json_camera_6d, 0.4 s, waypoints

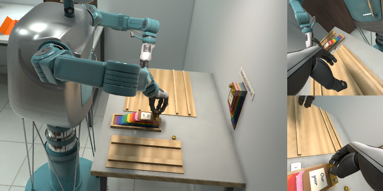R 55 65 1244, -8 83 55, 79 -28 54, 7, tips 14 35 124, 24 56 125, 6 56 125. L -2 -113 1429, -7 82 56, 5 -56 83, 65, tips 15 -7 124, 21 -86 125, 4 -86 125. Base. Camera 808, 7 -82 -56
{"right": {"position": [0.055, 0.065, 1.244], "rotation": [-0.604, -0.481, 0.635, 0.793, -0.284, 0.539], "gripper": 0.007, "thumb": [0.014, 0.035, 0.124], "index": [0.024, 0.056, 0.125], "middle": [0.006, 0.056, 0.125]}, "left": {"position": [-0.002, -0.113, 1.429], "rotation": [-0.996, -0.087, -0.004, 0.045, -0.560, 0.828], "gripper": 0.065, "thumb": [0.015, -0.007, 0.124], "index": [0.021, -0.086, 0.125], "middle": [0.004, -0.086, 0.125]}, "base": [0.000, 0.000, 0.000]}

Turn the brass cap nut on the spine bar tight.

{"right": {"position": [0.057, 0.065, 1.244], "rotation": [0.217, -0.532, 0.819, 0.973, 0.185, -0.138], "gripper": 0.000, "thumb": [0.018, 0.051, 0.119], "index": [0.022, 0.048, 0.123], "middle": [0.006, 0.050, 0.122]}, "left": {"position": [-0.002, -0.113, 1.429], "rotation": [-0.997, -0.080, 0.000, 0.044, -0.552, 0.832], "gripper": 0.066, "thumb": [0.015, -0.006, 0.125], "index": [0.021, -0.087, 0.125], "middle": [0.004, -0.086, 0.125]}, "base": [0.000, 0.000, 0.000]}
